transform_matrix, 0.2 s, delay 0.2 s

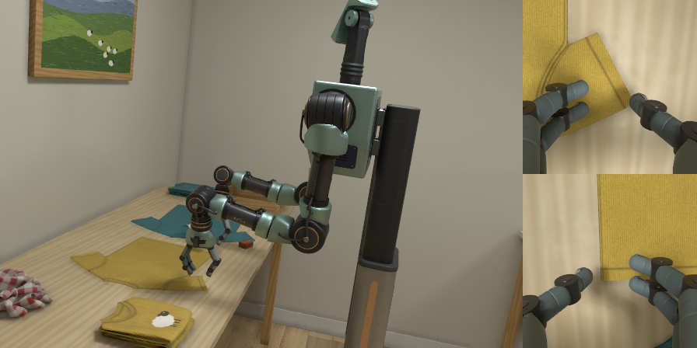R 462 -115 55, -1 30 -95, 100 2 0, 34, tips 0 -25 144, 12 26 146, -12 26 146. L 393 157 56, 0 -21 -98, -100 -2 1, 38, tips 0 27 146, 12 -28 146, -12 -28 146. Base. Camera -91 1463 646, 24 -95 -19, -96 -27 12
right matrix: -0.020 1.000 -0.009 0.462 0.954 0.022 0.299 -0.115 0.299 -0.003 -0.954 0.055; gripper: 0.034; thumb: 0.000 -0.025 0.144; index: 0.012 0.026 0.146; middle: -0.012 0.026 0.146
left matrix: 0.018 -1.000 -0.002 0.393 -0.978 -0.017 -0.210 0.157 0.210 0.006 -0.978 0.056; gripper: 0.038; thumb: 0.000 0.027 0.146; index: 0.012 -0.028 0.146; middle: -0.012 -0.028 0.146
base: 0.000 0.000 0.000

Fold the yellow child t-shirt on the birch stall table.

right matrix: -0.002 1.000 -0.002 0.465 0.953 0.003 0.303 -0.110 0.303 -0.001 -0.953 0.052; gripper: 0.036; thumb: 0.000 -0.027 0.146; index: 0.012 0.026 0.147; middle: -0.012 0.026 0.147
left matrix: 0.001 -1.000 0.002 0.391 -0.978 -0.002 -0.208 0.155 0.208 -0.002 -0.978 0.053; gripper: 0.033; index: 0.012 -0.026 0.147; middle: -0.012 -0.026 0.147
